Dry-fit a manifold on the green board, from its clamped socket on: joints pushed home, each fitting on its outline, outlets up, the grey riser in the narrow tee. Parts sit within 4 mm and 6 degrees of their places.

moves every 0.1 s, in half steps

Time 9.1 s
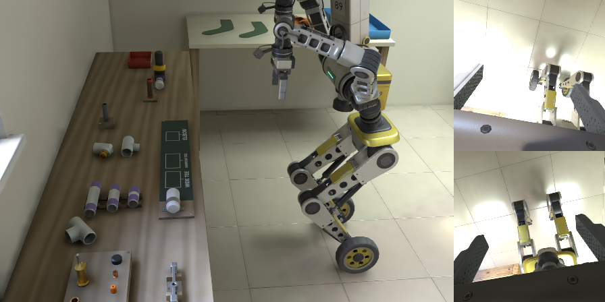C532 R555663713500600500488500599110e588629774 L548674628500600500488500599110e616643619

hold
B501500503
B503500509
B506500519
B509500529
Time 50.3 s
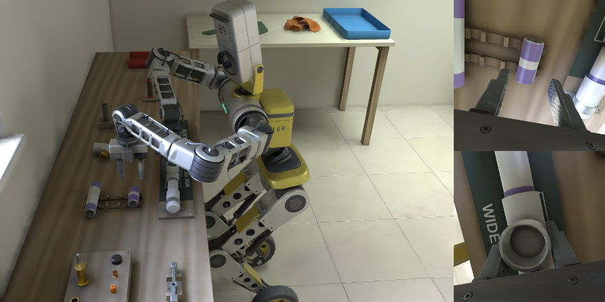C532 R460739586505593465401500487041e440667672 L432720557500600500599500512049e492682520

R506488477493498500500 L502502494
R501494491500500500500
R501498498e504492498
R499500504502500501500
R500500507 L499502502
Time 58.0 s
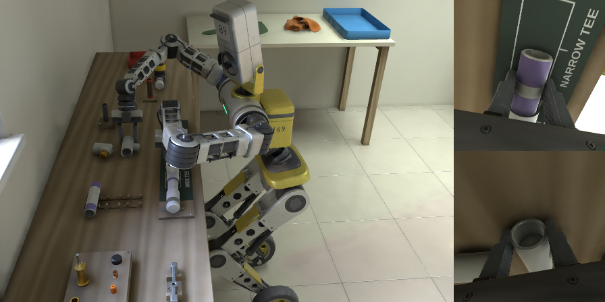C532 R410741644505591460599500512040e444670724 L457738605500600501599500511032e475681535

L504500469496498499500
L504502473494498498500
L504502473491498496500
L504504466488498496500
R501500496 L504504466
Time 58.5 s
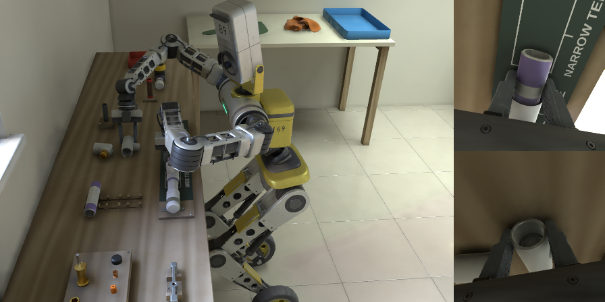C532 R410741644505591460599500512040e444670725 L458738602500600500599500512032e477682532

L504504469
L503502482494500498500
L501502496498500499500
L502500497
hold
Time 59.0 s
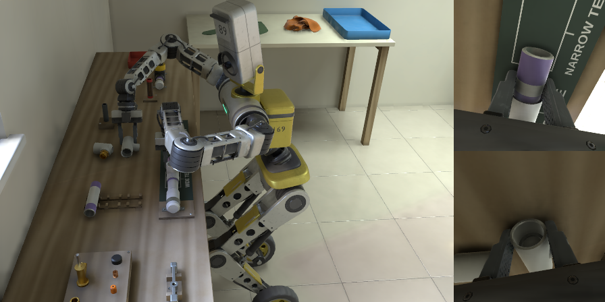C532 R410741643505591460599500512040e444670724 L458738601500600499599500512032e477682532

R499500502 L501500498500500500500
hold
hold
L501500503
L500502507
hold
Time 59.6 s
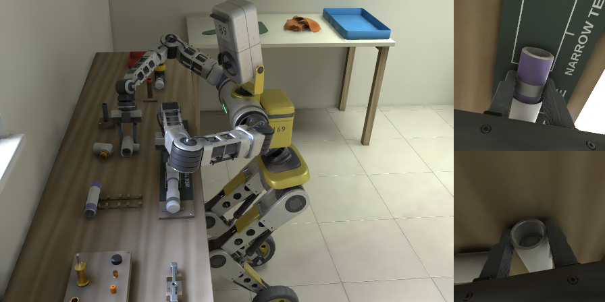C532 R410741643505591460599500512040e444670724 L458738601500600499599500512032e477682532

hold
R502474501 L500502507500500500516
R502450501499500497500 L500498507
R510444502499504487500 L500480507
R520450502501504474500 L498458503
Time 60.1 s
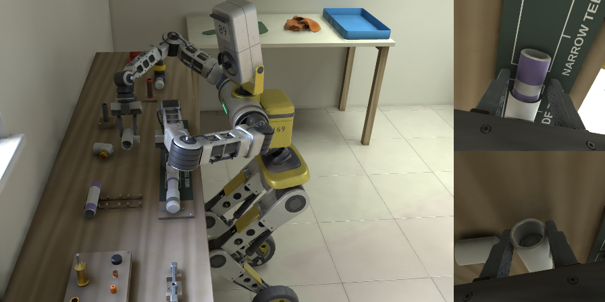C532 R412732644510591459599493510040e445668725 L458735603500600499599500512048e477681533

R527462499500504466500 L492440512501502503500e501460513
R528474498499506463500 L485428526502506508500e495452525
R529478501499506463500 L475426543500510514500
R528478502500506461500 L468430556499512519504
R528480502500506461500e492506490 L464432563500514522500
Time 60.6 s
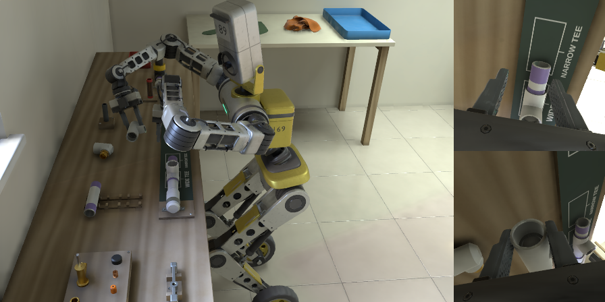C532 R419725644536583458593462506040e443670723 L453718611490600500599510505052e474669541

R529478501499506463500 L464432563500516522500
R529476501501506464500 L464432563500514522500
R528476502500506461500 L464432563502514521500
R526476501500506461500 L465434561502514521500
R526476501499508463500 L468438556501512520503
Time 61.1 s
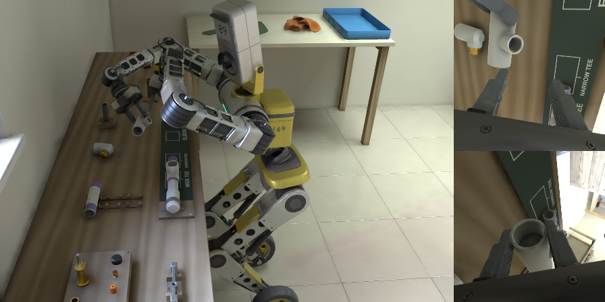C532 R427718644563563454571430501040e441673722 L442697630469595503595531491052e470659557

R526476501499508463500 L476452545500510514500
R526476501500506461500 L484468530500508510500e505480525
R524474500500504461500 L490484515
R524474500501506464500e499508504
R523474502501506464500e503506509 L500500500
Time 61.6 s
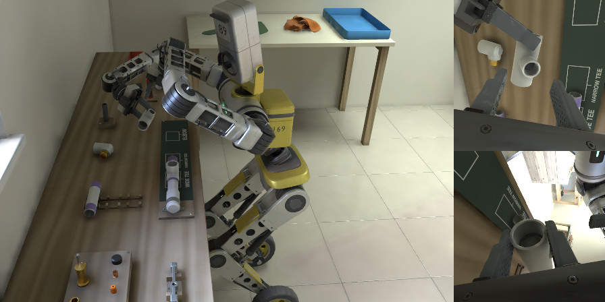C532 R434711644578537450542409497040e440677723 L439691636463593505592537487055e471654563

R520476502500506466500
R516482501499504473500
R512486501499502480500
R507492500500502490500
hold
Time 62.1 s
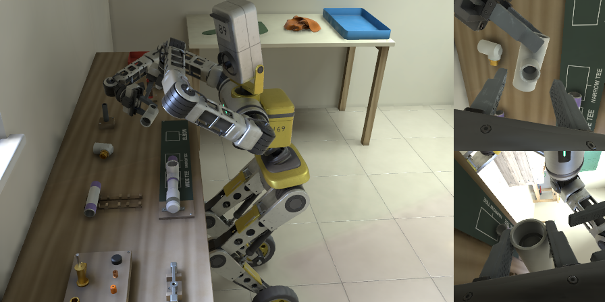C532 R437707644582522447523403497040e441679725 L439691636463593505592537487055e471654563

hold
hold
L494516501501500503500
L489532502
L484542501
L482546502500502500500
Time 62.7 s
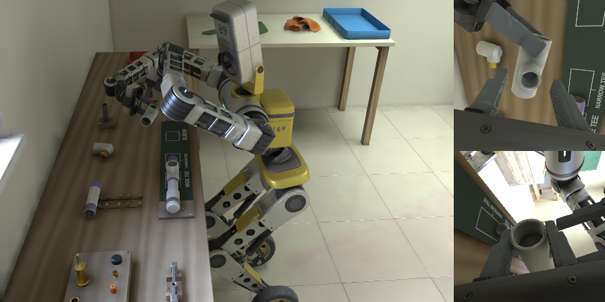C532 R437707644582522447524403496040e441679725 L437697636462592505591538487055e469657563

L482546502
L483542503
L486536503
L489530502
L494516501
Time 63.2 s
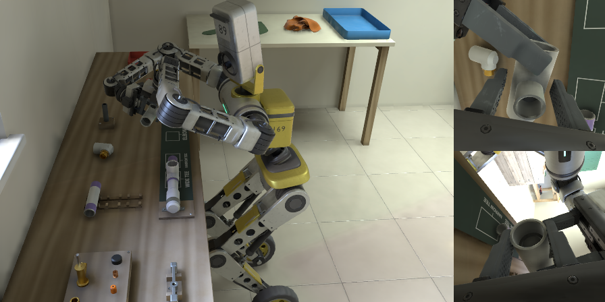C532 R437707644582522447524403496040e441679725 L433708637462592506591538486055e466663563

hold
L500500500
L498500499500500500460
L498500499500500500460
L500500500500500500460
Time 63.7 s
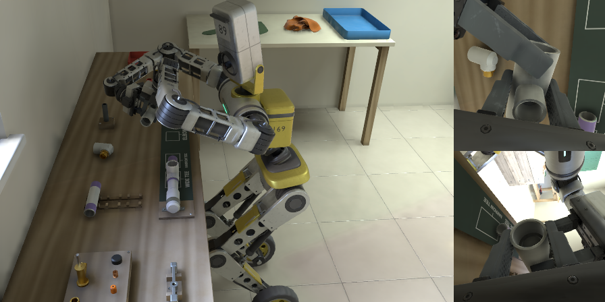C532 R437707644582522447524403496040e441679725 L433709637462592506591538486040e465663563

L500500500500500500490
L500500500500500500490
L500500500500500500490
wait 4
R500500500500500500515
hold
hold
hold
R488498506
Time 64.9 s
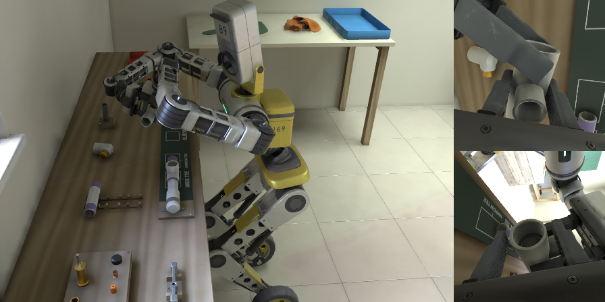C532 R437707644582522447524403496055e441679725 L433709637462592506591538486040e465663563

R470492518
R450490526503502502500
R439492526509506504500
R442498513515512506500 L507506497499496497500
R456506494522518510500e500476486 L520520492500492490500
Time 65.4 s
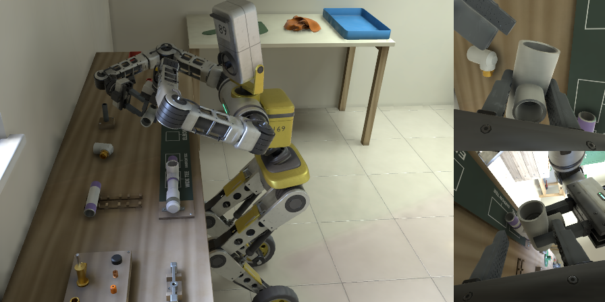C532 R425705650579528445526404489055e439679722 L433709637463593505592537487040e465663563

R466512482528522512500 L535538485500490483500
R469516478530522513500 L546552479502484477500e497518486
R469516478528522512500 L555560477499482473500
R469514478528522512500 L559562475499480470500
R469516481530522513500e502482490 L556564475501480471500
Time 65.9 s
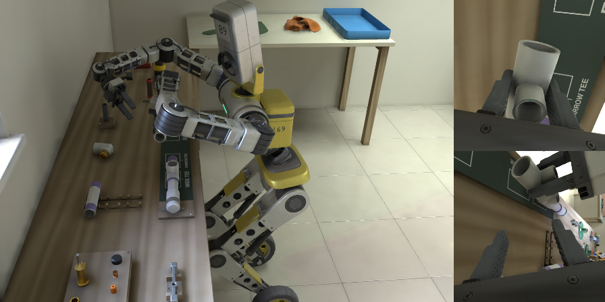C532 R416709645564549441531413461055e440671718 L444722632481598501598519499040e464669559

R469516481530522513500 L553566476499482473500
R469514481527522514500 L542560478500486478500
R466514482527522514500 L524548480501494488500
R468514483528522512500e500486478 L509530487501498496500
R468514483528524512500e499488477 L503514495
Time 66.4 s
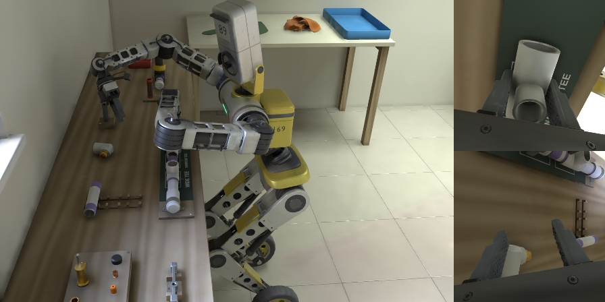C532 R407713640543573447528434431055e440666712 L455738625500600500599500511040e463678554

R468514483528522512500
R469512486530522513500e500482466
R469514486530522513500e498488464
R469512486527522514500e498486460
R467512484527522514500e498492457
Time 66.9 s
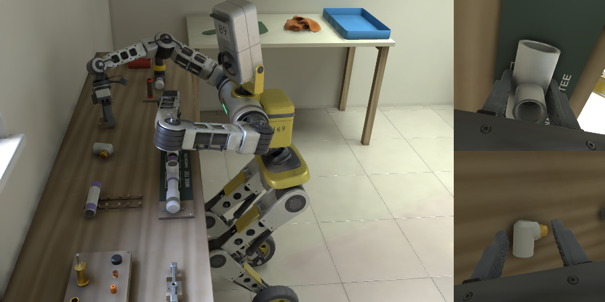C532 R398717635523590463518458411055e440662703 L455738625500600500599500511040e463678554

R469512486528522512500e497494452
R470512487528522512500e495498448
R470510487530522513500e497504444
R470510487528522512500e497508442
R470510487528520512500e499512438
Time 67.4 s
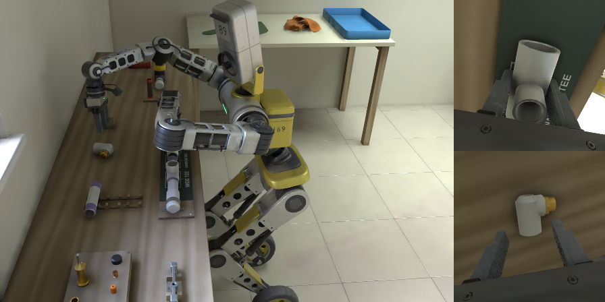C532 R389720632507599486501486401055e439663688 L455738625500600500599500511040e463678554

R475510490524518512500e499514446
R481508492519514508500
R489502495511508505500
hold
R499500502
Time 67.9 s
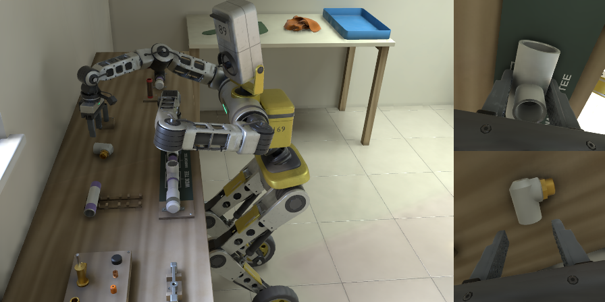C532 R385721630500600500490500400055e439665678 L455738625500600500599500511040e463678554

hold
hold
L501502496
L500502490
L503502482
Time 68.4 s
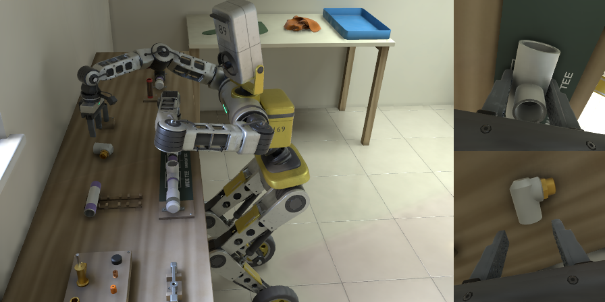C532 R385722630500600500491500400055e439665678 L455738624500600500599500511040e464679553

L504502476
L503500471
L503500468498500499500e515494474
L503502468494498498500
L504504469491498499500
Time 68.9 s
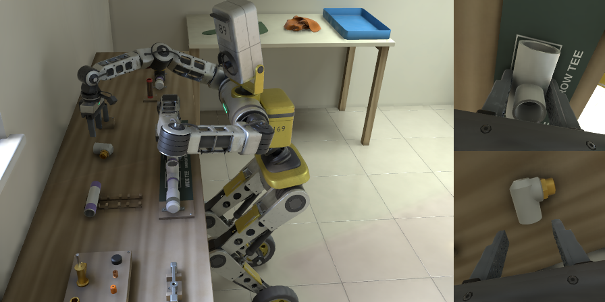C532 R385721630500600500491500400055e439665678 L456739617500600499599500512040e467678546

L503504468490498498500
L505506462487498498500
R500500493 L503506461
L503506463
L502504477491498499500
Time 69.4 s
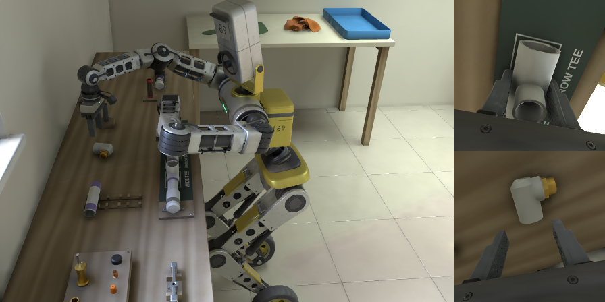C532 R385722630500600499490499400055e439665678 L456739617500600499599500511040e468678546

L498502492497498501500
L498500499500500500500
L499500504
R501500503 L497500508
R499500504
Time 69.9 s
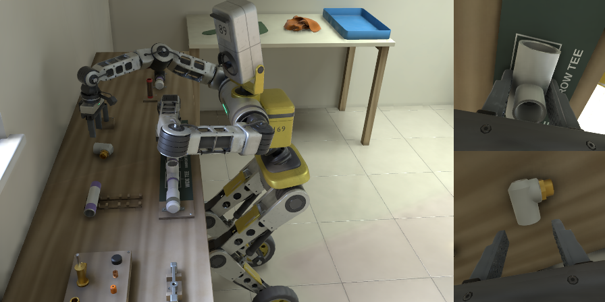C532 R385721629500600500491500400055e439665678 L456739617500600499599500511040e467679546

R498500506 L497500508
L499500509502500501500
hold
R500500500
L498500510502500501515
R500500500
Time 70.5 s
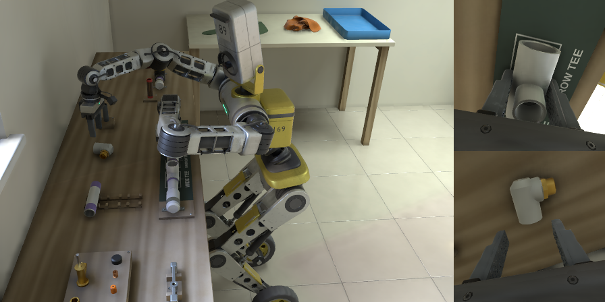C532 R385722630500600500491500400055e439665678 L456739617500600499599500511040e467679546

R500500500 L497500508
hold
R499502497 L501496498
R499518497 L501478498
R499536497 L501454498
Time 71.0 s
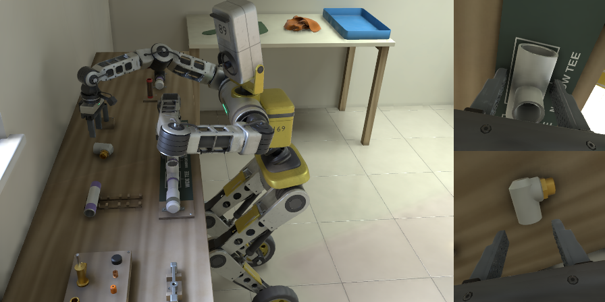C532 R385723630500600500491500400055e439666678 L456737618499600500599501511055e467678547

R500550500 L498432499
R499556504 L497420498500500500497e515456503
R498554503 L486416485
R499550502 L476416468
R500542500 L465420452
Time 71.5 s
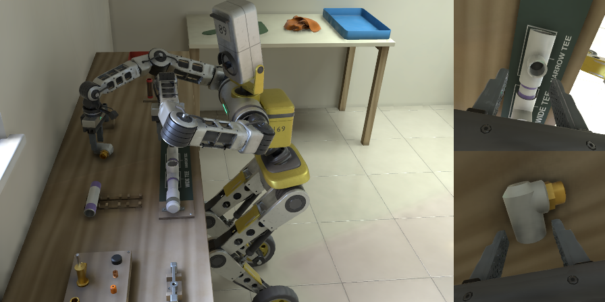C532 R385737630500600500491500400055e436671680 L453715614499600500599501511052e472668545

R500534500 L458426444498500499496
R498518499 L451446434
R500506500500500500460 L445468425500500500500e524498473
R500500500500500500460 L440486417e529492472
R500498500500500500460 L439494416e523496477
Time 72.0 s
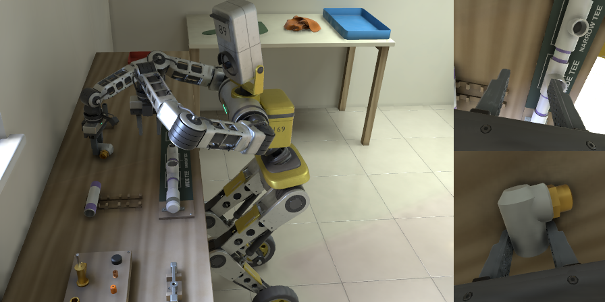C532 R385742630500600500491500400041e436673680 L439703595500600500599500511048e478666538

L437498415e513508482
L437500415e505512486
L439502416e500512493
L439502416e496510499
L439508416
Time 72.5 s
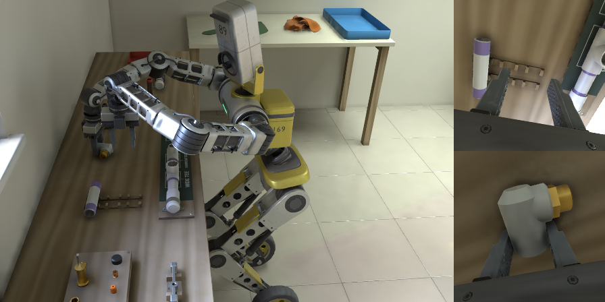C532 R385742630500600500491500400041e436673680 L421702572500600500599500511048e480669535

L439514419
L441528423
L444542427
L449554433
L455558442
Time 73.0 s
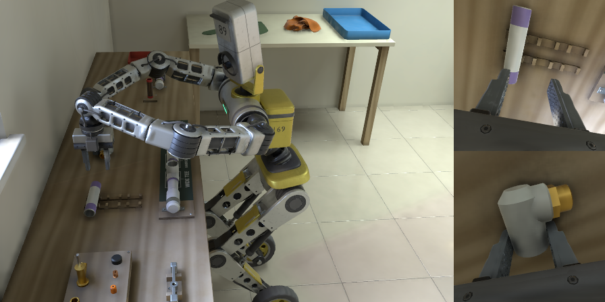C532 R385742630500600500491500400041e436673680 L406711551500600500599500511048e475674538

L465552459
L478540475
L489520488
hold
L499500502
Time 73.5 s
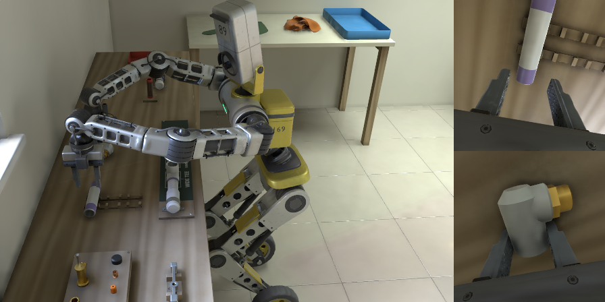C532 R385742630500600500491500400041e436673680 L401720544500600500599500511048e472679540

hold
hold
hold
L498516513
L496532527e494504501
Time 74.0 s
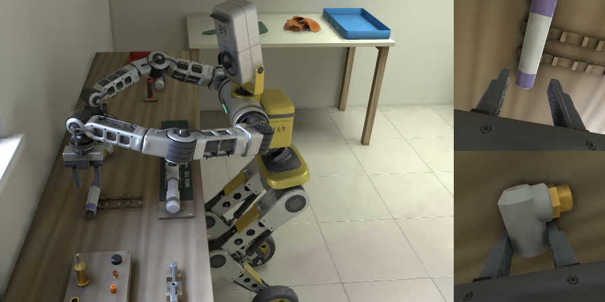C532 R385742630500600500491500400041e436673680 L401722547499600500599501511048e472679539

L496548534501498498500
L495554535
L497558525
L499554512
L501546503
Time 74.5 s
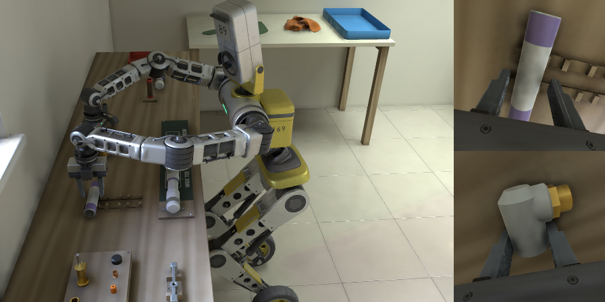C532 R385742630500600500491500400041e436673680 L400737553500600500599500512048e471685539

L500538500
L501522498
hold
hold
L500498500500500500460
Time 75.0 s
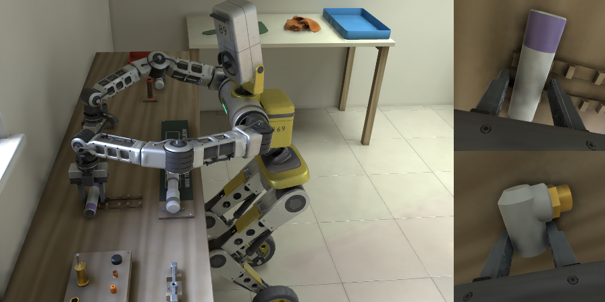C532 R385742630500600500491500400041e436673680 L400741553500600500599500512048e471688538

L500498500500500500460
L500498500500500500464
L500500500
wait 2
R500476500 L499476502
R502454501498500499500 L502450504
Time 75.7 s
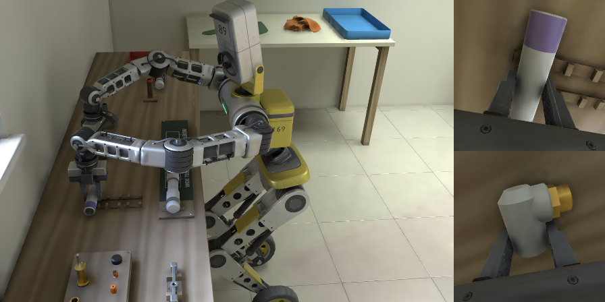C532 R385740630500600500491500400041e436672680 L400739553500600500599500512032e471687539

R508446506490496498500 L509428518
R515454510478490492500 L518420537e508456503
R520468516472486491500 L527420555
R522480518470484491500 L534428567
R523486516468484490500 L539444578
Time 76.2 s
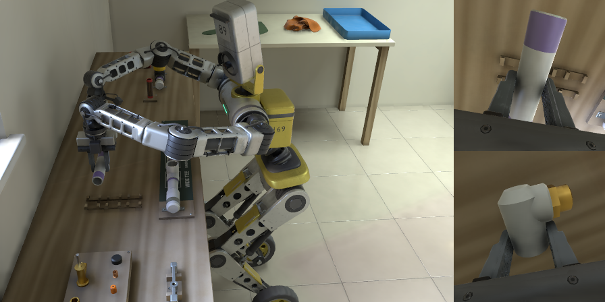C532 R389729634507597478501478403041e436668694 L407717566500600500599500512032e472677539

R523486516468484490500 L544460587
R523486516468482490500 L547480593e502480508
R523486516468482490500 L549492595
R522486518468484490500 L549498595
R524486519468484490500 L548500596
